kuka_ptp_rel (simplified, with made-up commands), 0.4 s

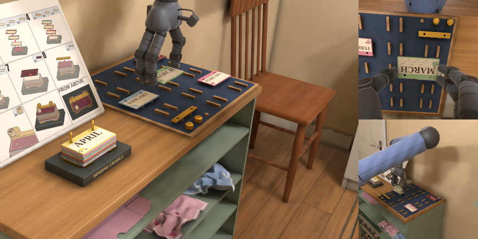R joints 121 36 -121 120 -68 15 92, 663 -177 893, 1 0 -100, 20 98 0, 95, tips 0 -61 177, 15 57 178, -15 57 178. Torso joints 561. Camera 264 880 1346, 27 -84 -46, -94 -34 7

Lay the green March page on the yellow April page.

PTP_REL {A1 -1.13, A2 -7.92, A3 4.30, A4 0.17, A5 0.88, A6 1.18, A7 9.07}
GRIP(80.4)
SET_torso({t1 -1.7})
